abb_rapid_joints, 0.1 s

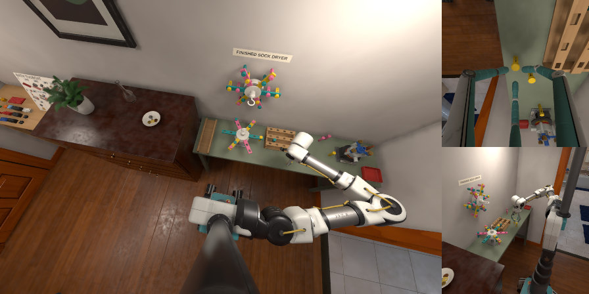R joints 110 75 -123 133 74 -89 90, 426 -408 898, 0 -27 -96, 85 -50 14, 34, tips 0 -23 199, 21 11 200, -20 11 199. Torso joints 353. Base. Camera 62 1 1853, 35 8 -93, 21 -98 -1
MoveAbsJ [109.9,74.5,-122.7,133.0,74.4,-89.1,90.5], vmax, fine, tool0;
g_MoveTo 33.8;
Set_thumb [0.0,-23.2,199.0];
Set_index [20.5,11.5,199.6];
Set_middle [-20.2,11.4,199.2];
Set_torso [353.3];
Set_base [0.0,0.0,0.0];

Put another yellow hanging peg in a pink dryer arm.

MoveAbsJ [109.5,74.4,-123.0,133.0,73.9,-89.2,91.1], vmax, fine, tool0;
g_MoveTo 33.7;
Set_index [20.7,11.0,199.7];
Set_middle [-20.3,11.4,199.1];
Set_base [0.2,0.0,0.0];
